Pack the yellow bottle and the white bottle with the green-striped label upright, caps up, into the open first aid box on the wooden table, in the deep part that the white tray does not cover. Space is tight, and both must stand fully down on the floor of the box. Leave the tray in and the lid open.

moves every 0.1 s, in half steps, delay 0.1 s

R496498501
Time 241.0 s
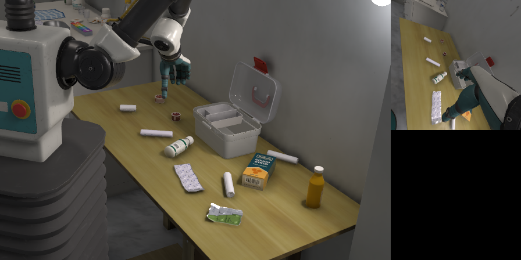C527 R486665632500600500524500597096t515488623i521606624m504606625r487607622l472604602e500556562

Rm500498500
Ri498500500m500481499r500489501l500498501
Ri496500500m500456485r500458494l502476507
Ri495500500m502445462r502437467l506446496
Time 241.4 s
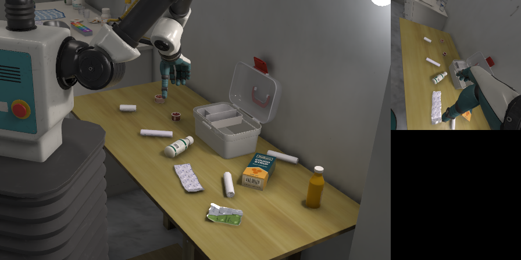C527 R486665632500600500524500597096t515488623i520606624m504593625r487599622l472602603e500556562

Rm502460456r503450448l507439468
Ri498500500l505462455
Rl501489465
Rm500499494l500500486
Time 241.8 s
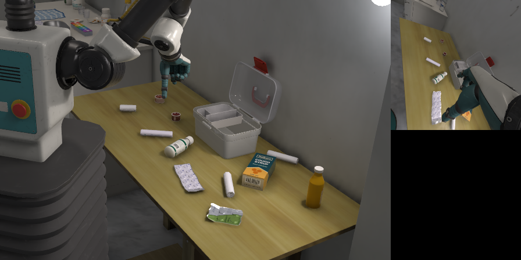C527 R486665632500600500524500597071t515488623i516605624m506544580r490540572l479537570e500556562

Rm500500495r500501495l501500495
Rl501501497
R494498502501500502500l500501497
R491498505503502505500l500501499
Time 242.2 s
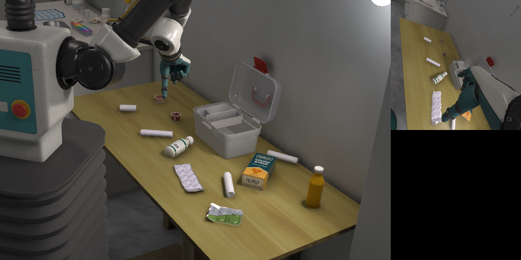C527 R486665632500600500524500597072t515488623i515605624m506544574r490540567l479538561e500556562

R490498509505504511500
R487498514506506515500
R488496518507508519500
R485494521510510522500
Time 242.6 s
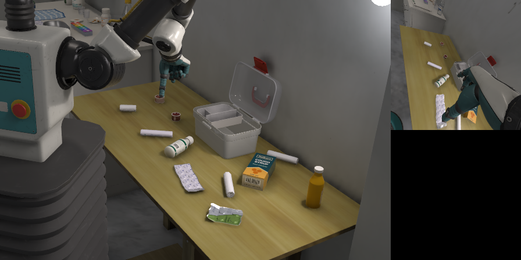C527 R485665635491600504527499596072t515488623i515606624m506544574r490540566l479539560e502558561

R483492523512510528500
R482488527513512532500
R487486530516514537500
R487484530517514539500
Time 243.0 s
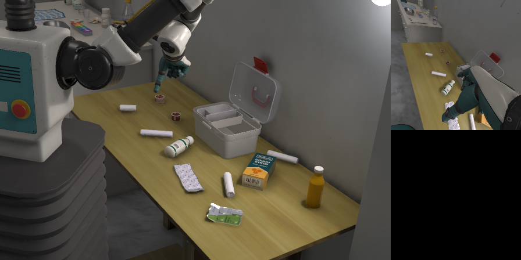C527 R481663640471595513535497594072t515488623i515606624m506544574r490540566l479539560e508563559

R490480534518516543500
R493476535519518547500
R497472536519520549500e540564473
R505470536522520552500e536566474
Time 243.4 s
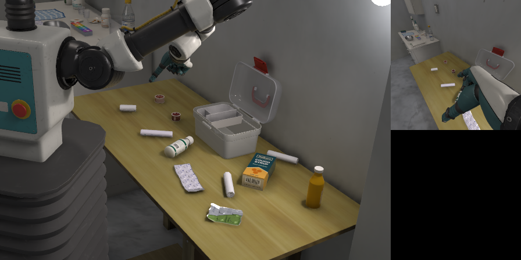C527 R480659648445578530547499588072t515488623i515606624m506544574r490540566l479539560e517575553

R512466536523522554500e540576471
R521464534523522556500
R532464529526524557500
R542468524527524561500
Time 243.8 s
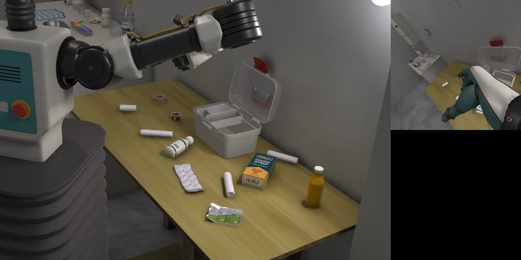C527 R483650656427546550559506580072t515488623i515606624m506544574r490540566l479539560e524589547

R551468520527524561500
R559472513527524561500
R570478506529526563500e505600465
R578486498531528562500e498596469
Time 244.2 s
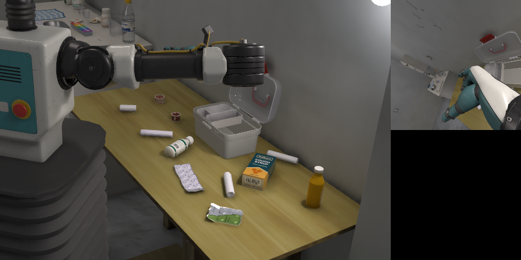C527 R495643660427500568567520572072t515488623i515606624m506544574r490540566l479539560e529610539

R584496490531528562500
R590506480531528562500
R594510471533528564500
R607512459537530575500
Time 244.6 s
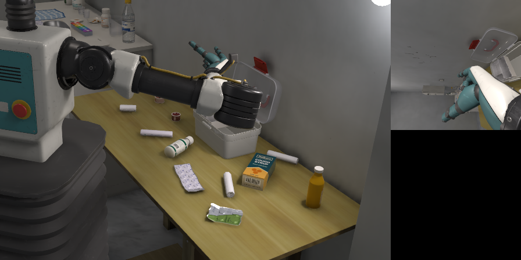C527 R515641657452456576568536564072t515488623i515606624m506544574r490540566l479539560e527632532

R627506450544532596500
R640504444552530610500
R634506444558526609500
R623516442558524602500
